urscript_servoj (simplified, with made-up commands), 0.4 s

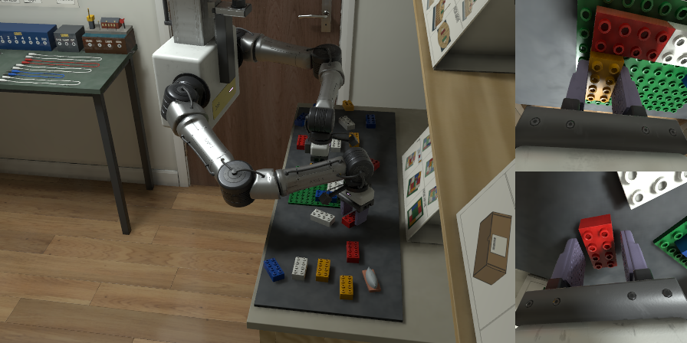R joints 72 44 -64 75 74 -99 -29, 621 -350 35, 0 0 -100, -83 55 0, 45. L joints 92 -7 -97 78 -87 84 -87, 472 -158 43, 0 0 -100, 16 -99 0, 30. Torso joints 384. Base. Camera 829 -1657 1119, -29 76 -58, 94 33 -3
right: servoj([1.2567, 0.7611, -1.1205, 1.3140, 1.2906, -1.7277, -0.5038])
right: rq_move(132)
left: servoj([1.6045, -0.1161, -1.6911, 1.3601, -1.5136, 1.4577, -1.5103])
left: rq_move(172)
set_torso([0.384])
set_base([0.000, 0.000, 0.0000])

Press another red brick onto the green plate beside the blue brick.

right: servoj([1.2451, 0.7619, -1.1217, 1.3140, 1.2863, -1.7162, -0.5043])
right: rq_move(197)
left: servoj([1.5831, -0.1189, -1.7072, 1.3562, -1.5309, 1.4389, -1.5097])
left: rq_move(197)
